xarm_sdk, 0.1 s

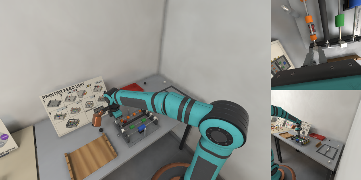R 624 7 72, 0 0 -100, -96 27 0, 17. Camera 143 375 793, 51 -61 -61, -78 -63 -1
arm.set_servo_cartesian([623.9, 7.5, 71.6, -179.9, -0.1, -105.8])
arm.set_gripper_position(130)

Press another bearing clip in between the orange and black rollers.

arm.set_servo_cartesian([623.9, 7.7, 73.3, -180.0, -0.1, -105.8])
arm.set_gripper_position(0)
